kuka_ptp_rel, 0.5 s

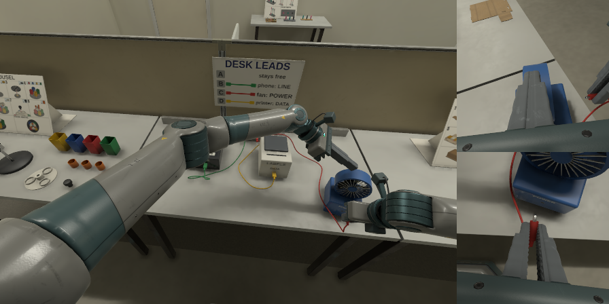R joints 74 69 -107 135 -141 68 84, 475 -346 97, 39 -3 -92, -9 -100 -1, 11. L joints 72 -8 -86 53 -55 48 -67, 603 -347 210, -22 -83 -51, -97 26 0, 0. Torso joints 743. Base. Camera 133 7 720, 69 8 -72, 11 -99 0

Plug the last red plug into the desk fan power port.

R: PTP_REL {A1 -0.18, A2 -1.72, A3 -1.59, A4 -1.02, A5 -1.84, A6 1.42, A7 5.69}
R: GRIP(0.0)
L: PTP_REL {A1 0.11, A2 0.05, A3 -0.04, A4 0.21, A5 -0.03, A6 -0.08, A7 0.20}
SET_torso({t1 -0.9})
